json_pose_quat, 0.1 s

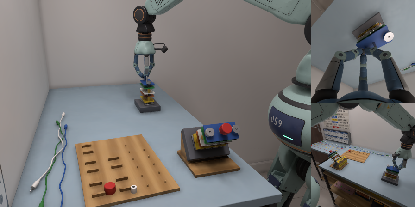R 425 -501 146, 0 -1 -100, 90 44 0, 8, tips 0 -11 146, 11 6 147, -11 7 147. Base. Camera 708 654 405, -26 -91 -32, -96 28 0
{"arm": {"position": [0.425, -0.501, 0.146], "rotation": [0.003, 0.529, 0.849, -0.001], "gripper": 0.008, "thumb": [0.000, -0.011, 0.146], "index": [0.011, 0.006, 0.147], "middle": [-0.011, 0.007, 0.147]}, "base": [0.000, 0.000, 0.000]}

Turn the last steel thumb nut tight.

{"arm": {"position": [0.424, -0.501, 0.143], "rotation": [0.002, 0.715, 0.699, 0.002], "thumb": [0.000, -0.013, 0.146], "index": [0.010, 0.006, 0.147], "middle": [-0.010, 0.006, 0.147]}}
